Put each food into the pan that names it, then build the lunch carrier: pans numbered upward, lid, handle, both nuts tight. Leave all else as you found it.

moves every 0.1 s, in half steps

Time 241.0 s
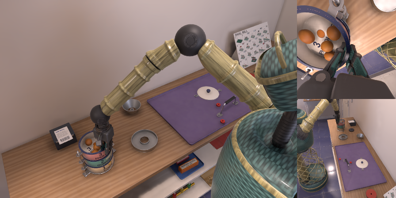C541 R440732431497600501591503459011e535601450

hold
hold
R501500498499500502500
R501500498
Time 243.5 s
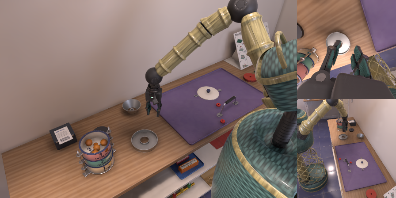C541 R502723489498600500598502479042e594586491

R591526585501490498500e580516545
R591526585501492498500e580520543
R589526584501492498500e582522539
R589526584503490499500e583524536
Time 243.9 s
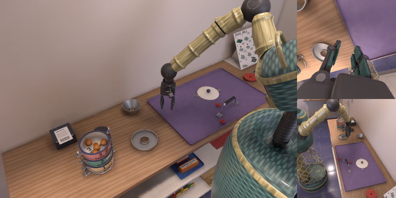C541 R522729508498600499599502486042e612591501

R589524584503490499500e584526534
R591524585501490498500e584530532
R590524587501492498500e584532527
R588526586501492498500e581534524
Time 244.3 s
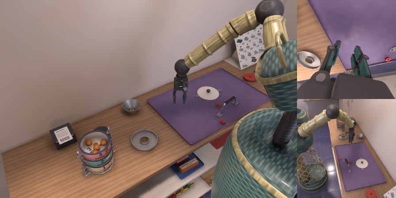C541 R542735527498600499600502494042e632598508

R589526584501490498500e579536522
R591524585503490499500e579536517
R589524584503492499500e576538514
R588524586501492498500e572540513
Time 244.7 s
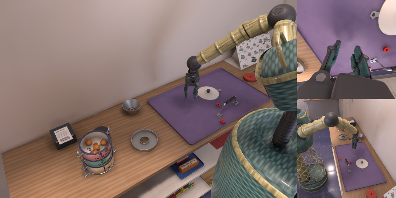C541 R562740545499600499600501501042e650607513

R590526587501490498500e571542510
R588524586503490499500e565542508
R588524586503492499500e561542507
R586522586503492499500e556542505
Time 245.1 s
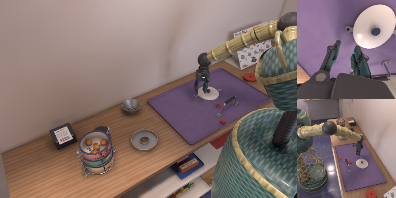C541 R582746564499600499600501508042e665617515

R583522578501492498500e547542504
R573520570501492498500e537538504
R552514552503494499500e525526502
R533508533503496499500
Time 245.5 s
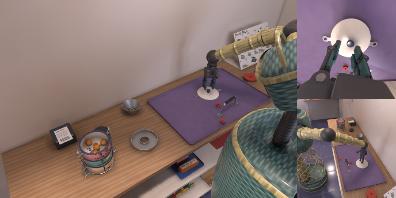C541 R599751580500600499599500513042e674626516

R514502514
hold
R498496499
R496496499
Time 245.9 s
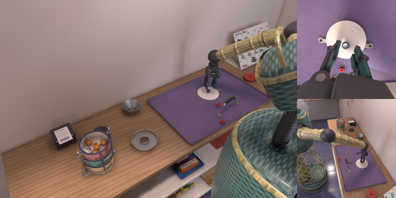C541 R601752581500600500599500514042e675627516

hold
hold
hold
hold
hold
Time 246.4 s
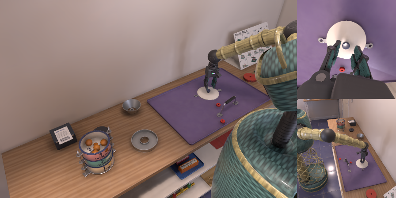C541 R600752581500600500599500514042e674626516

R498520499
R496540499
R496546499
R496540499e492522512
